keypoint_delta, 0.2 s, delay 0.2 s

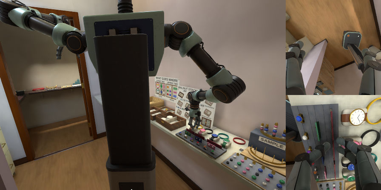R 348 489 862, 6 100 4, 85 -7 52, 13, tips 0 -16 146, 12 15 147, -12 15 147. L -541 -43 1006, 0 100 0, 100 0 -4, 126, tips 0 75 145, 12 -74 147, -12 -74 147. Base. Camera 569, -1 26 97, 100 5 0

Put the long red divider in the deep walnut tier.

R500512501496501498504500502i500500500m500500500 L500500500 B500500500
